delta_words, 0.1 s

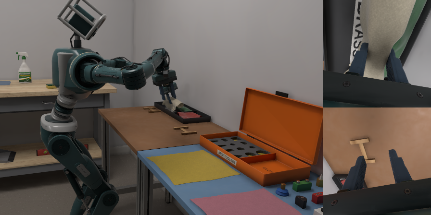R 43 304 1570, 24 97 10, -89 26 -36, 41. L 92 455 2182, 34 93 14, 86 -37 35, 31. Base. Camera 526, 1 23 97, 100 -3 0

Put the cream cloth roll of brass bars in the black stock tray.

R right 0 tipaway 0 L left 7 down 3 near 3 tipnear 1 tipleft 1 close 10 B500500500
